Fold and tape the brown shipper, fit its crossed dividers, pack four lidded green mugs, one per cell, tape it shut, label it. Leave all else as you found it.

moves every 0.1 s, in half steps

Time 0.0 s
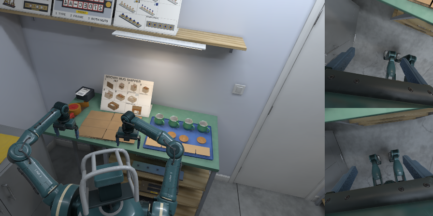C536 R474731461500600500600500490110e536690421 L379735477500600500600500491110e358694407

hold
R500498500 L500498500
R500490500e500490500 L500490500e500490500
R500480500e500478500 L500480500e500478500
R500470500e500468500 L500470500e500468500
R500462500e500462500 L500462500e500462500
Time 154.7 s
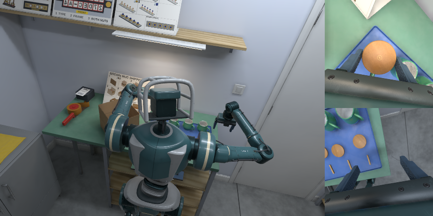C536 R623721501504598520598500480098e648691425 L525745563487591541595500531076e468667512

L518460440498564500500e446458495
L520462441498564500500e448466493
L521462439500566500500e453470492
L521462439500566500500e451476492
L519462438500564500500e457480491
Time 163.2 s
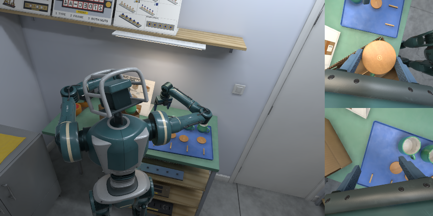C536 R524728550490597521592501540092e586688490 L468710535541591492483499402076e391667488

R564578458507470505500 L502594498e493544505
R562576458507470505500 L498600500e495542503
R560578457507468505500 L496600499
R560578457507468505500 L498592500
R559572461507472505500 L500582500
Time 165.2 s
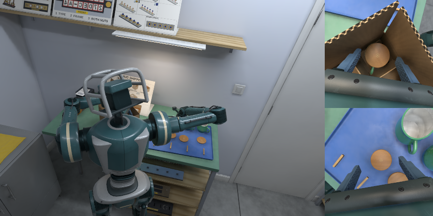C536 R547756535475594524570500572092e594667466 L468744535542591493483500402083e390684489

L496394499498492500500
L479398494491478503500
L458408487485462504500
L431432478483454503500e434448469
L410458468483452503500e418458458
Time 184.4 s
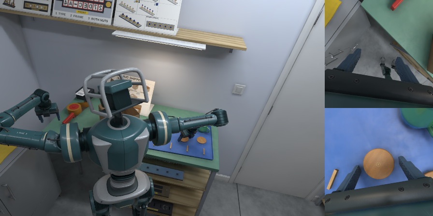C536 R571774528483594530586500551092e595668462 L350721496493598519595500532083e334670412

hold
R500500500500500500500
hold
hold
hold
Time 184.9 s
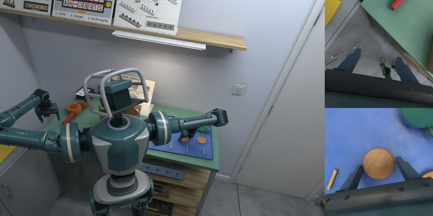C536 R571774528483594530587500550077e595668462 L350721496493598519595500532083e334670412

hold
hold
R500494502
R497468508
R491442517502500500500
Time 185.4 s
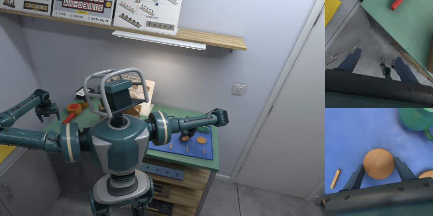C536 R570769529483594530587500550071e595667461 L350721496493598519595500532083e334670412

R481430537506500503500
R470432558507500505500
R466438571507500505500
R467442576508500503500
R481446578510500504500
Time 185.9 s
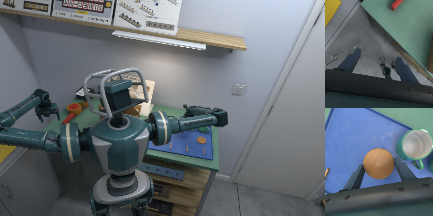C536 R563752545480591535587500550071e595667462 L350721496493598519595500532083e334670412

R501454577509500506500
R537472571507500505500
R567492560508500503500
R582500555510500504500
R579502548510500504500
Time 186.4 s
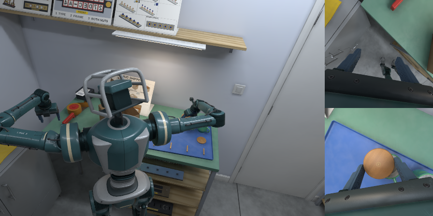C536 R576747562475587542586500550071e595674468 L350721496493598519595500532083e334670412

R550502531
R518502511
hold
hold
R502518488
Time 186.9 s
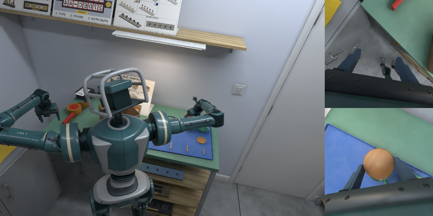C536 R580748565475587543587500550071e594675470 L349721496493598519595500532083e334670412

R504534478
R503536482
R504526490
R503518492498500500500
R503510492494500497500
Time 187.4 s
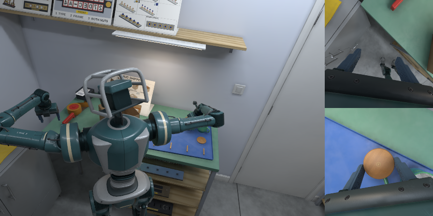C536 R581755561476587543587500550071e594675470 L350721496493598519595500532083e334670412

R501506494489500494500
R500506498483500491500
R500508502482500489500
R502508502482500489500
R500508500
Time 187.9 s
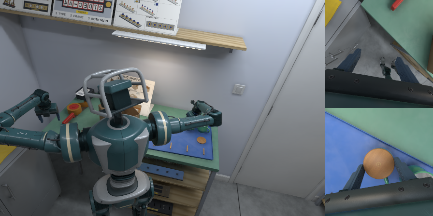C536 R581756561483594530586499550071e593678474 L349721496493598520595500532083e334670412

R500508500496500499529
hold
hold
hold
hold
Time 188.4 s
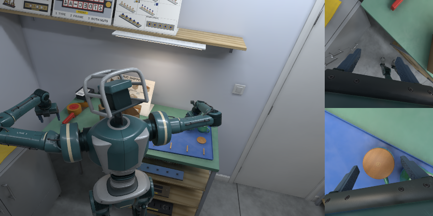C536 R581757561483594529586500550100e593679475 L349721496493598519595500532083e334670412

hold
hold
R500506502504500503500
R500510502507498505500
R502514502511498506500
R502512502511498506500
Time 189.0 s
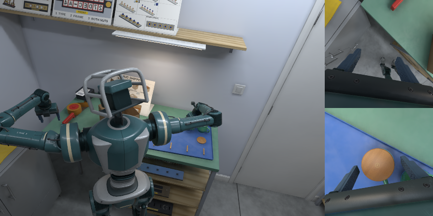C536 R581759562479592535586500551100e593679474 L350721496493598519595500532083e334670412

R500510500
hold
hold
hold
R500500500500500500464
hold
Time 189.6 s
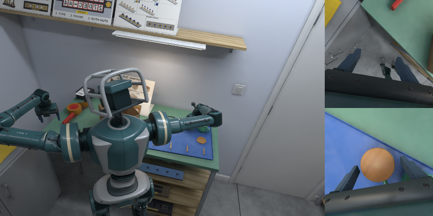C536 R581760562478591536586500552094e593678474 L350721496493598519595500532083e334670412

hold
hold
hold
hold
R496480499500496500500
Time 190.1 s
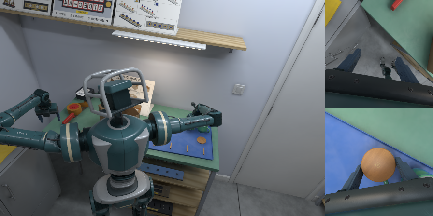C536 R581760562478591536586500552076e593678474 L349721496493598519595500532083e334670412

R490444498500490500500
R471416493502480500500
R444408482502466500500
R423416477500454500500
R413422477500450500500
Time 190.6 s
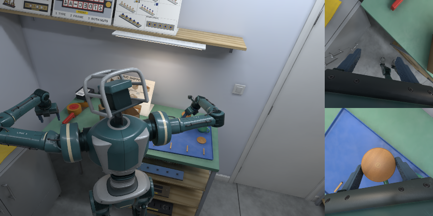C536 R571742558471591530571500570076e594674470 L350721496493598519595500532083e334670412

R409426476500450502500
R407426474500450502500
R409426472500450502500
R409426472500452500500
R409426472500452500500
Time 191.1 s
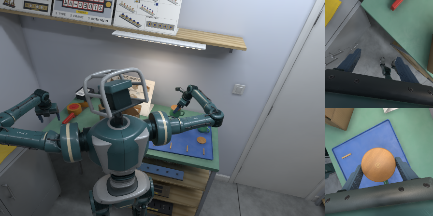C536 R547722551461591514534500594076e594676473 L350721496493598519595500532083e334670412

R409426474500450502500
R411426475500450502500
R411428475500452502500e471522572
R409430472500452502500
R407432472500452502500
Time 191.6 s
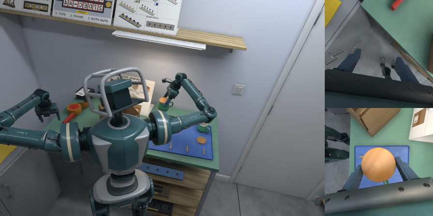C536 R523703544458591495489500599076e586683490 L350721496493598519595500532083e334670412

R404446469500452500500
R398464468500452500500e436506580
R394484468500452502500
R392498467500452502500e430500565
R392508467500450502500e429494559
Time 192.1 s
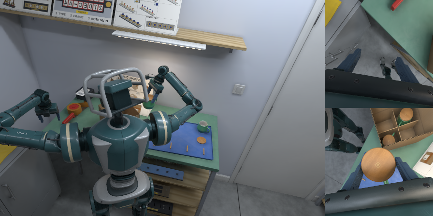C536 R496696535465591478447500585076e568685511 L349721496493598519595500532083e334670412

R392512467500450502500e426486554
R392514467500452500500e416484553
R392512467500454500500e408482549
R394512468500452502500e404480540
R396512470500452502500e397482535
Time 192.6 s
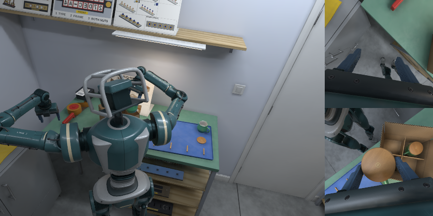C536 R468699526478591464415500553076e545680524 L350721496493598519595500532083e334670412

R396512470500452502500e388472528
R394512470500452500500e383480519
R419510476502464500500e403488510
R460504487502482502500e455496502
Re492500501
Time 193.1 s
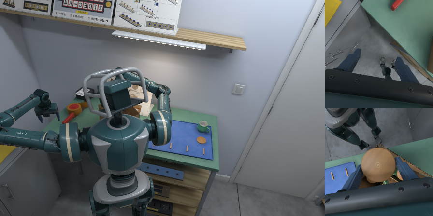C536 R445703520492591459402500520076e520676528 L349721496493598519595500532083e334671412

R504496503
hold
R500518500
R500552498
R502582498498498500500
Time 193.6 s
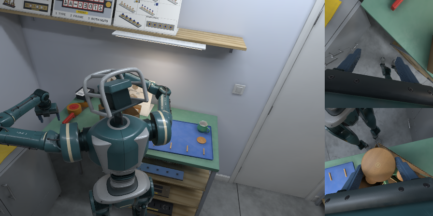C536 R446707520491591459402500521076e521679528 L349721496493598519595500532083e334670412

R502594498
R502598500e511542498
R500600500
R500596500
R500588498
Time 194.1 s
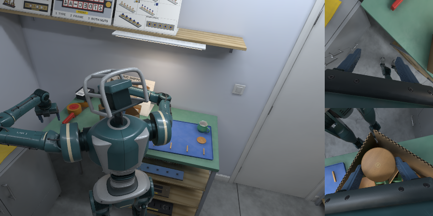C536 R446734520491590458402500520076e524692528 L350721496493598519595500532083e334670412

R502578500
R500574500
R500570500e499528494
R500566498500498500500e499524494
R500554500
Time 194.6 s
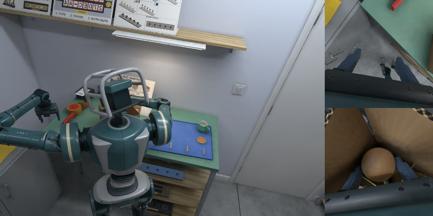C536 R446754520492591458402500520076e524701526 L349721496493598519595500532083e334670412

R500538500
R500522500500500500510
R500510498500500500507
hold
hold
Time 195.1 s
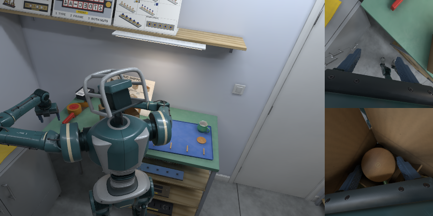C536 R446760520492591458402500519083e523704525 L350721496493598519595500532083e334670412

R500482500
R500452502
R500424502500500500509
R500410500
R500402500e502450511
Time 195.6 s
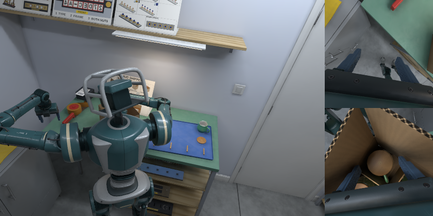C536 R446746520492591458402500519092e524698526 L350721496493598519595500532083e334670412

R500394500e498446510
R500388500e497446508
R500386500500500500500e491442507
R514396500 L500500500
R542414501
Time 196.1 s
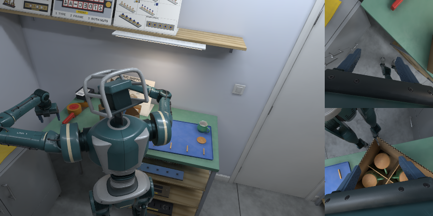C536 R447717520492591459402500519092e524684528 L349721496493598519595500532083e334671412

R573442500
R597472500
R585494500
R545500500
hold
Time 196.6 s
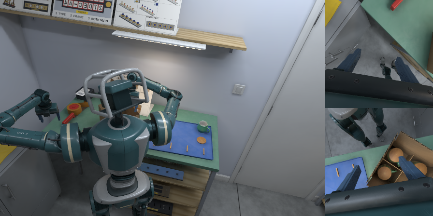C536 R466709520491591459402499520092e540682526 L350721496493598520595500532083e334671412

hold
hold
R548502502e543494487
R595500502e587494468
R618500500e603484455
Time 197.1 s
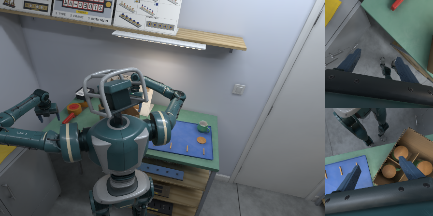C536 R475709520491591459402500519092e549681523 L349721496493598519595500532083e334670412

R616500499e596488449
R613500501e589496444
R614500499e583504439
R614500499e576498434
R613500501500504498500
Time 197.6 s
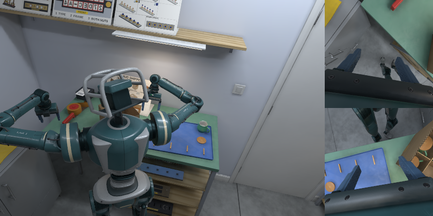C536 R505709520491591459402499519092e573680507 L350721496493598519595500532083e334670412

R611500501500522498500
R609500500499542496500
R609500502499554496500
R609500504501558496500
R607500504501560496500
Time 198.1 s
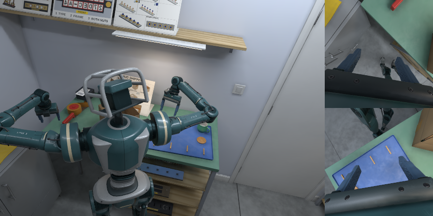C536 R535709521478591464416501554092e590680483 L350721496493598520595500532083e334670412

R607500504501560496500
R609500504501560496500
R611500505501558496500
R611500505501558496500
R610500507501558496500
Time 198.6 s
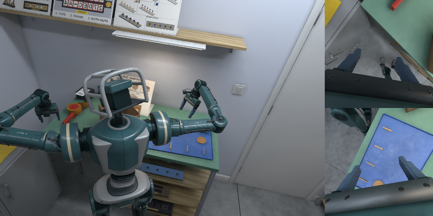C536 R564709522465592481456502590092e596678462 L350721496493598520595500532083e334670412

R612500507501560496500
R610502507501560496500
R612504507501560496500
R608514506501558496500
R592542506501558496500
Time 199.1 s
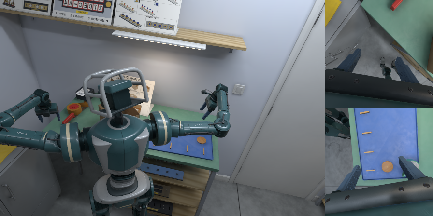C536 R593710524462592501510503599092e597676452 L350721496493598520595500532083e334670412

R568574506499560496500
R537598506501560494500
R515610507501560494500
R503614505501560496500e498510465
R501614504501560496500
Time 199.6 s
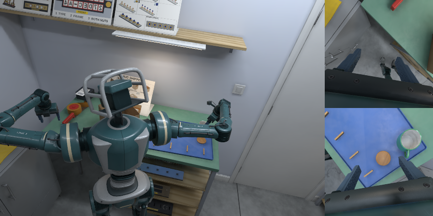C536 R604735525471594520561502579092e597677444 L349721496493598519595500532083e334670412

R501614504503558496500
R504606503503554496500
R500566500500534498500
R498524500500512500500
R500502500500502500500
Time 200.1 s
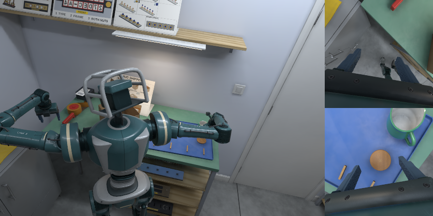C536 R604756526482594529586500551092e596677442 L350721496493598519595500532083e334670412

R500498500
hold
R500504502
R500528502500498500500
R502554502500496500500
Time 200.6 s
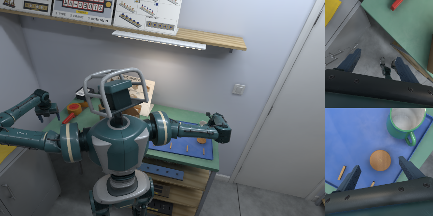C536 R604758526482594529586500552092e597678443 L349721496493598519595500532083e334670412

R502568500500494500500
R502566500500494500500
R500552498
R500534500
R500516500
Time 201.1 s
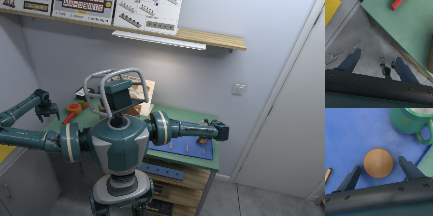C536 R605773526481594528584500555092e597681450 L350721496493598519595500532083e334670412

hold
hold
R500500498500500500472
hold
R500500500
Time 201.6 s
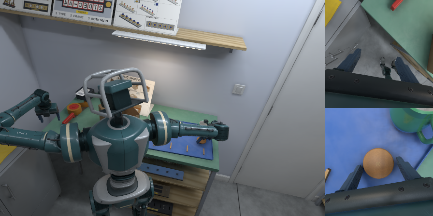C536 R605774526481594529584500555078e597682450 L350721496493598519595500532083e334670412

hold
hold
hold
R500494502500500500492
R500462510502500500500
R502428523506500503500
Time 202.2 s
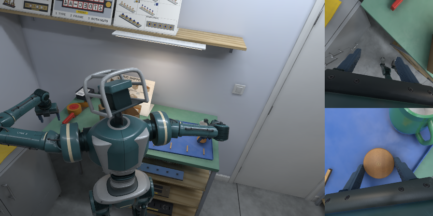C536 R605770527481594529584500554071e597681449 L350721496493598519595500532083e334670412

R505410543507500505500e501500494
R509410566509500508500
R512422587511500508500
R513438600513498506500
R514464608513500506500
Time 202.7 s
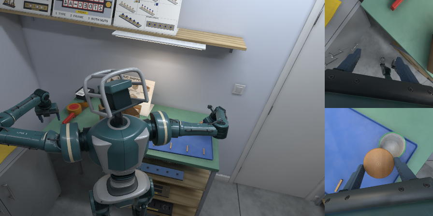C536 R607749545475590537584500555071e597682456 L350721496493598519595500532083e334670412

R514490606511500506500
R510502571508500503500
hold
hold
hold
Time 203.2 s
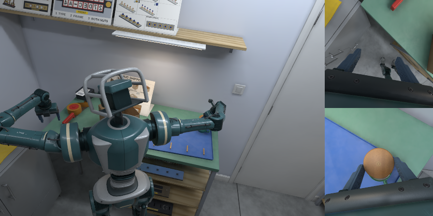C536 R609748560473587542584500555071e595683470 L350721496493598519595500532083e334670412

R500502500
hold
hold
R500502500
hold
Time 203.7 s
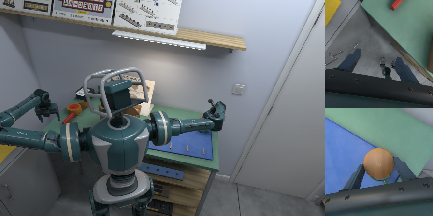C536 R609748560473587542584500555071e595683470 L350721496493598519595500532083e334670412

hold
hold
R502516490
R503534480500500502500
R505536483
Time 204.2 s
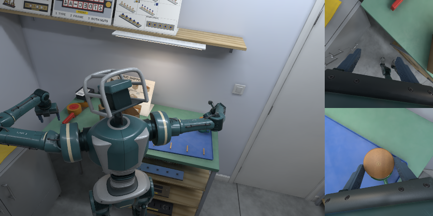C536 R609752558473587542583500555071e595683470 L349721496493598519595500532083e334670412

R506526491
R505516493
R503510492498500498500
R503508494491500492500
R502508498484500489500
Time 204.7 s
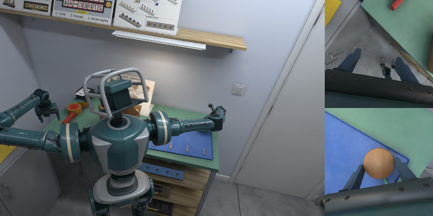C536 R611756556474588540584500555071e595683470 L349721496493598520595500532083e334670412

R500508502482500489500
R500508502482500489500
R500508500487500492500
R500508502494500497529
hold
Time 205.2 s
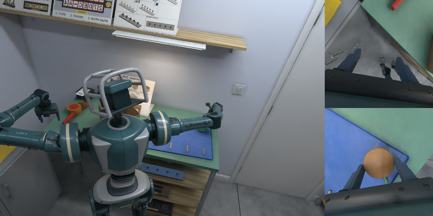C536 R610756556481594529584500555071e593683475 L349721496493598520595500532083e334670412

hold
hold
R500500500
hold
hold
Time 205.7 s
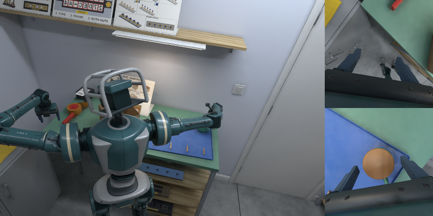C536 R610758557481594529583500555100e593683475 L349721496493598519595500532083e334670412

R500506502504498503500
R500512502507496505500
R500514502509496508500
R500514500509496506500
R500508500508498503500
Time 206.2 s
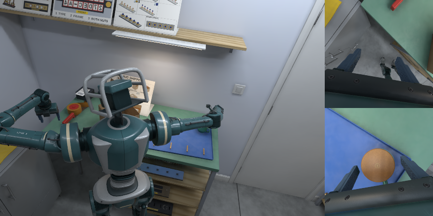C536 R610760557476591534582500557100e593683476 L350721496493598519595500532083e334670412

hold
hold
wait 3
R500498500
hold
hold
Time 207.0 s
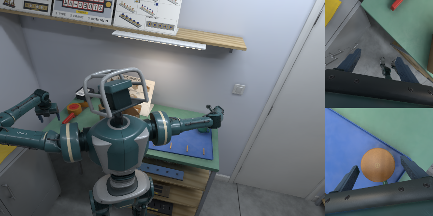C536 R610760557476591535582500558100e593683475 L350721496493598519595500532083e334670412

hold
R500500500500500500464
hold
hold
hold
hold
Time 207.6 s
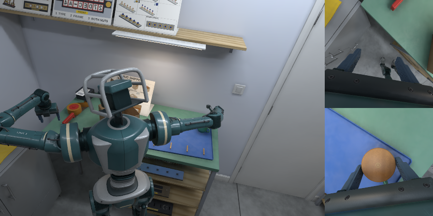C536 R610760557476591535582500558077e593683475 L349721496493598519595500532083e334670412

hold
R496480499
R490446500500502500500
R467422503500506500500
R435420503500512500500
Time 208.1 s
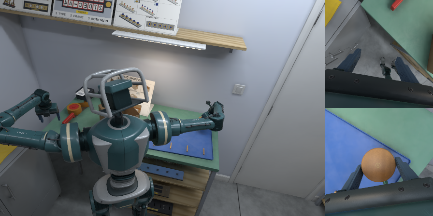C536 R605749557477591535584500555076e595682470 L350721496493598519595500532083e334670412

R412428505500514500500e508498455
R402438506500516500500e503500468
R399442507502516500500e503500482
R400444505502516502500
R400444503500516502500
